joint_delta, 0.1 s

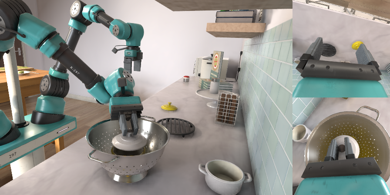R joints -17 42 103 -94 65 -51, 742 -174 137, 55 -63 -55, -76 -65 -1, 20. L joints -14 12 105 -21 68 23, 520 272 239, 0 0 -100, 0 100 0, 94. Camera 971 -619 377, -37 89 -28, 92 39 5

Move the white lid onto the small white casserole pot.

R492485463510460421480
